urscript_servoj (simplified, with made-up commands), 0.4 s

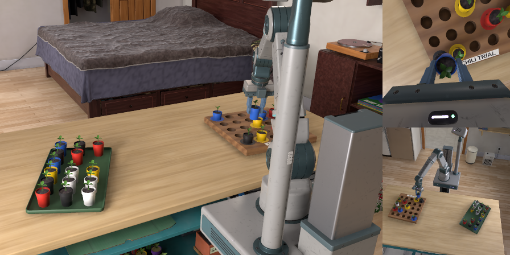R joints 17 22 -10 105 8 45 -14, 529 -215 158, 16 -4 -99, -31 -95 -1, 40. Torso joints 504. Base. Camera -780 771 779, 81 -44 -40, -46 -89 3
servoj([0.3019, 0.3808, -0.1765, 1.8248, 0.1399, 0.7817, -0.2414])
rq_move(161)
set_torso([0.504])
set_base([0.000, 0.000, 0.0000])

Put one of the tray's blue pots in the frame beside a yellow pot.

servoj([0.4604, 0.4709, -0.2186, 1.6503, 0.1844, 0.8706, -0.3261])
rq_move(184)
set_base([0.000, 0.000, 0.0002])
